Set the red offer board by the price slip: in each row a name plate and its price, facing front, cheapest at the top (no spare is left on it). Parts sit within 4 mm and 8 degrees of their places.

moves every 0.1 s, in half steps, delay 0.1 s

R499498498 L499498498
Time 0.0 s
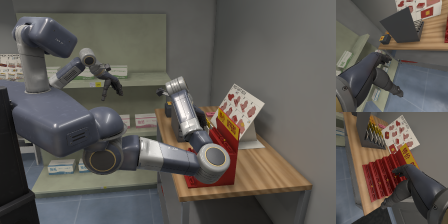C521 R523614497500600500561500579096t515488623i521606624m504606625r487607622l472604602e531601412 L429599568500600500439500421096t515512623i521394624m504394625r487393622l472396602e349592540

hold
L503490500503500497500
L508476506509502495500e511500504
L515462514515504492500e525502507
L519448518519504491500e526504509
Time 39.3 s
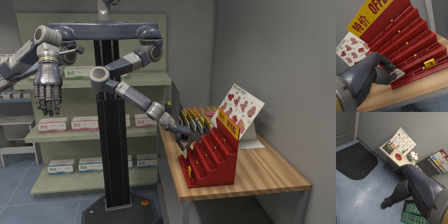C521 R409572454500600500526500403096t515488623i521606624m504606625r487607622l472604602e337560499 L521652527512599503403512481001t515462624i524446625m507446625r490458556l478458551e422572546

L502518500
L502510502
L502502502500500500500
hold
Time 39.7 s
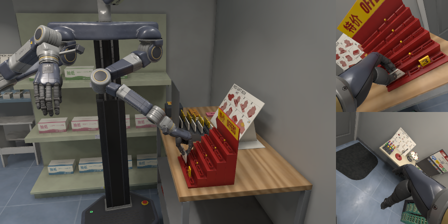C521 R409572454500600500526500403096t515488623i521606624m504606625r487607622l472604602e337560499 L521656525512599502402512485001t515462624i524446625m507446625r490458556l478458551e423574546

hold
hold
L500500502
hold
Lt501489496i499504499r500499500
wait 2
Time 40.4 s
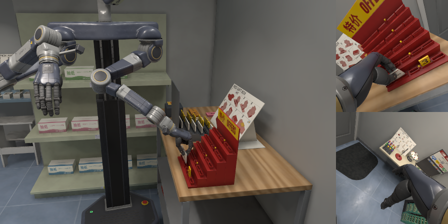C521 R409572454500600500526500403096t515488623i521606624m504606625r487607622l472604602e337560499 L521656525512599502402512485001t515461624i524445625m507446625r490457556l478458551e423574546

hold
L502500502502504502500
L502502502506506501500
L500504502
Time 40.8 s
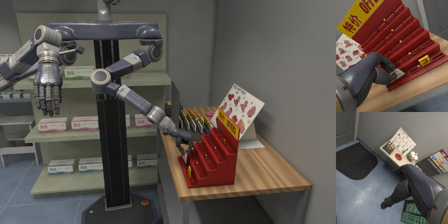C521 R409572454500600500526500403096t515488623i521606624m504606625r487607622l472604602e337560499 L521656525512599503402512486001t516461624i524445625m507446625r490457556l478458551e423574545

L500506502
L500510502
L502516502
L502520502
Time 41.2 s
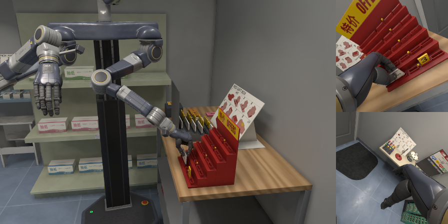C521 R409572454500600500526500403096t515488623i521606624m504606625r487607622l472604602e337560499 L521657525511599505401512488001t516461624i524445625m507446625r490457556l478458551e423575546

L500522502
L500514504
hold
L502500502
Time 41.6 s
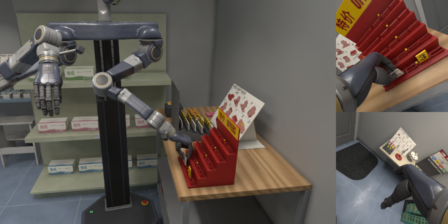C521 R409572454500600500526500403096t515488623i521606624m504606625r487607622l472604602e337560499 L521661525512599505401512488001t515461624i524446625m507446625r490457556l478458551e424578547

hold
hold
hold
hold
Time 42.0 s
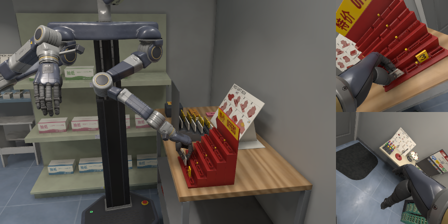C521 R409572454500600500526500403096t515488623i521606624m504606625r487607622l472604602e337560499 L521661525511599505401512488001t515461624i524446625m507446625r490457556l478458551e424578547

hold
L502502502
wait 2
L502502502
hold
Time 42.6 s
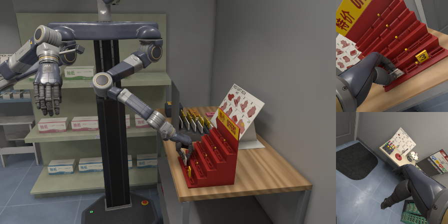C521 R409572454500600500526500403096t515488623i521606624m504606625r487607622l472604602e337560499 L521661525512599505401512488001t515461624i524446625m507446625r490457556l478458551e425578547

Lt501492497i499503498m499504498
L502500502t500497499i500501499m500501499
Lt500501500i500499500m500499500
L500498502t500502500i500498500m500498500
